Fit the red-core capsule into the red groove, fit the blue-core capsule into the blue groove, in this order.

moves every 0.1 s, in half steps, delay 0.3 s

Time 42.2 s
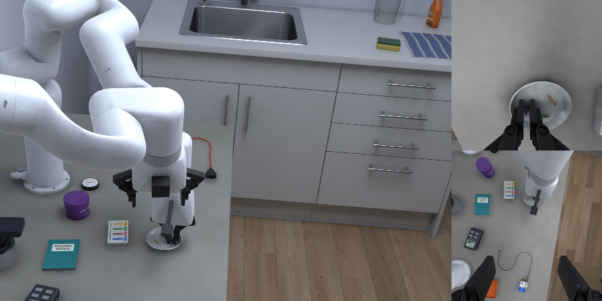C531 R480672496496594535599499514089e386603429 L486738548500600500400500509008e417608585

L500500500500500500495
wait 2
L500500500500500500494
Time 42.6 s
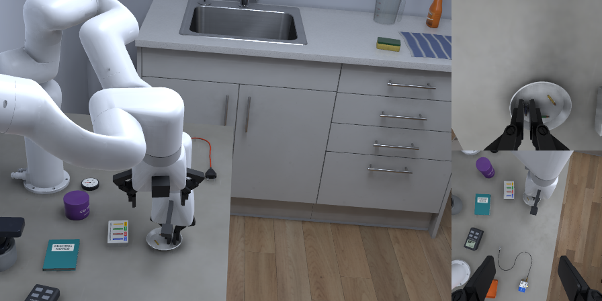C531 R480672496496594535599499514089e386603429 L486738547500600500400500509008e417608585

hold
hold
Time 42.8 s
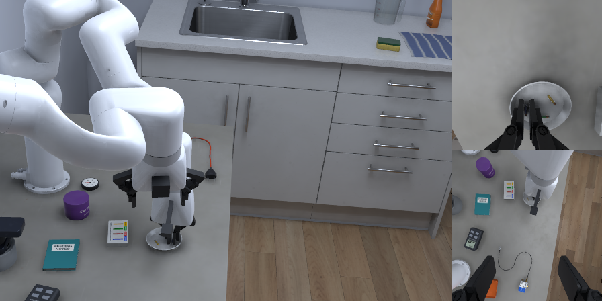C531 R480672496496594535599499514089e386603429 L485738548500600500400500509006e417608585

hold
hold
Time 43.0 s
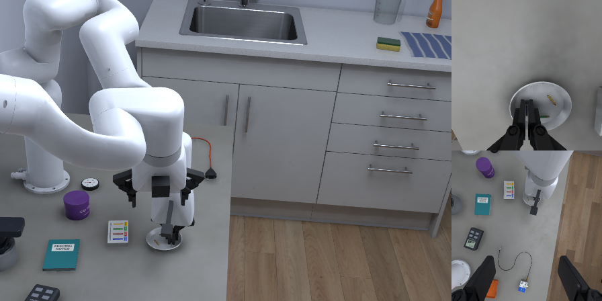C531 R480672496496594535599499514089e386603429 L485738548500600500400500509003e417608585

hold
L500492500
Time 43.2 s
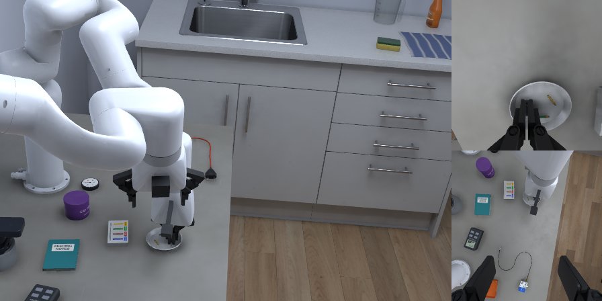C531 R480672496496594535599499514089e386603429 L485738548500600500400500509003e417608585

L498482499
L494474498501504498500
L484474499499510497500
L465474497491530484500
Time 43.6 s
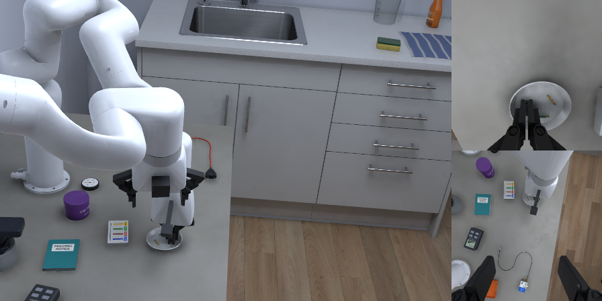C531 R480672496496594535599499514089e386603429 L485737548500600500400500509003e417608585

L449476494482550471500
L436484491484570465500
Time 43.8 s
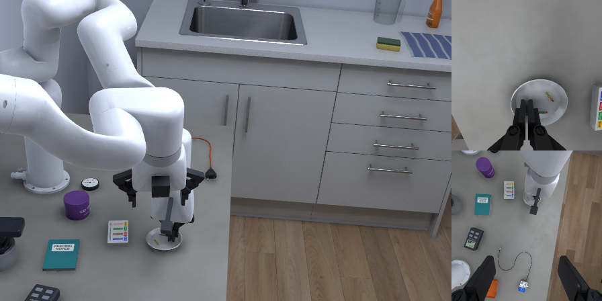C531 R480672496496594535599499514089e386603429 L485735547501600500401501510003e415607587

L433490492493578466500
L429496493503586473500
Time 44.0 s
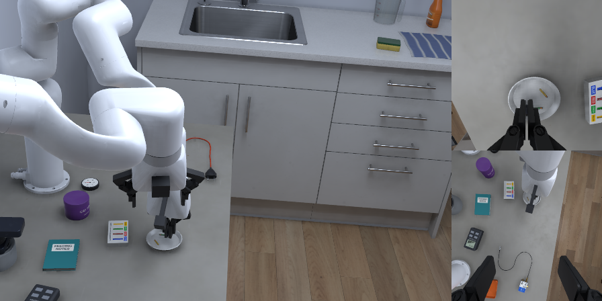C531 R480672496496594535599499514089e386603429 L482732547505600497402505519003e411605591

L429500493512586483500
L430506493522582499500
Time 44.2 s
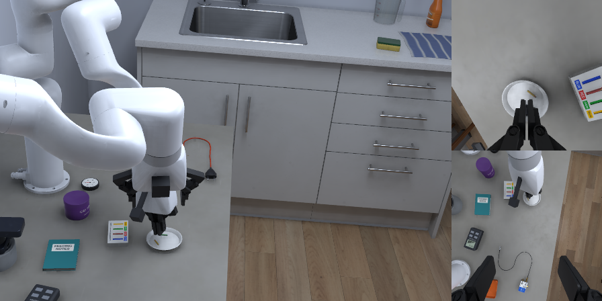C531 R481672496496594535599499514089e386603429 L476730546516598489411519541003e405602597

L430512495530576512500
L444514496531560521500
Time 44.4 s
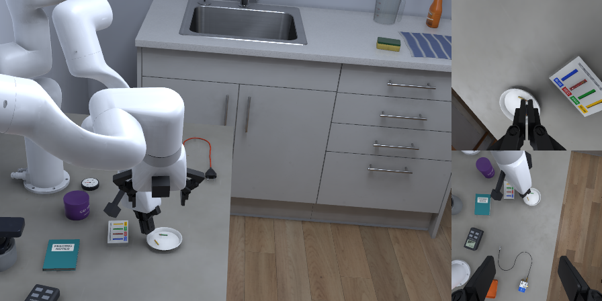C531 R481672496496594535599499514089e386603429 L468729546522596484430527566003e401601601

L453516497528544524500
L469516498519528519500
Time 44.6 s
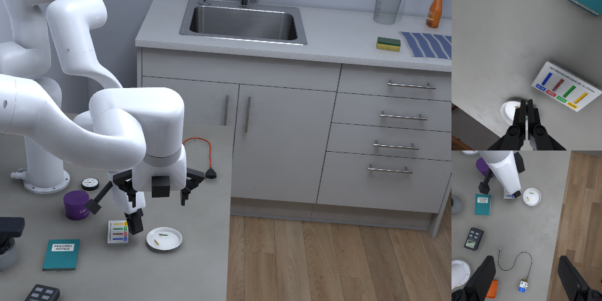C531 R480672496496594535599499514089e386603429 L461730545519597484453523585003e398601603

L484514499509516511500
L494510500503506505500
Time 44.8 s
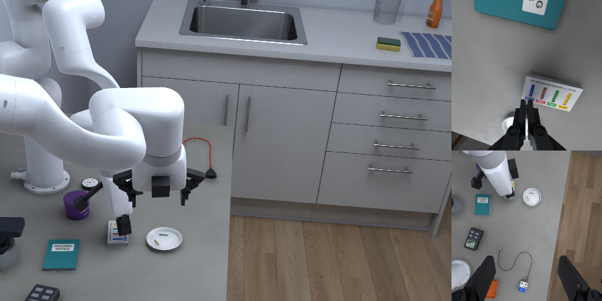C531 R480672496496594535599499514089e386603429 L455731545510599492473511596003e398601603

L498506499
hold
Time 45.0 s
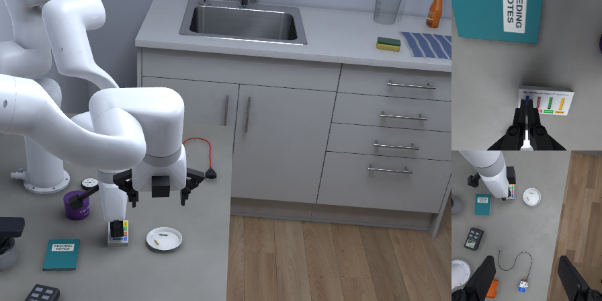C531 R480672496496594535599499514089e386603429 L451733544502600499484502599003e399601601

hold
hold
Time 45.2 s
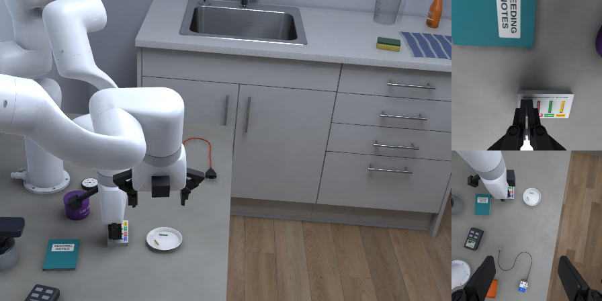C531 R480672496496594535599499514089e386603429 L450734544500600500487500599003e400601599

L502502501500502500500
L502504501
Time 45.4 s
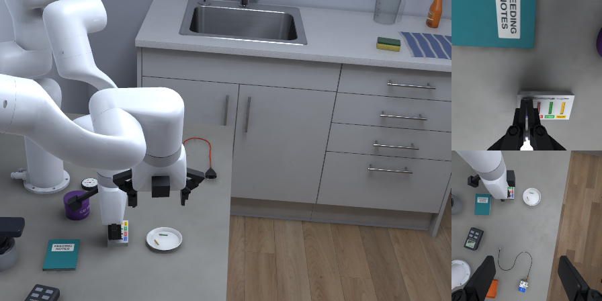C531 R480672496496594535599499514089e386603429 L450734544500600500487500599003e400601599

L502506501500502500500
L501504498500502500510
L500502500500500500503
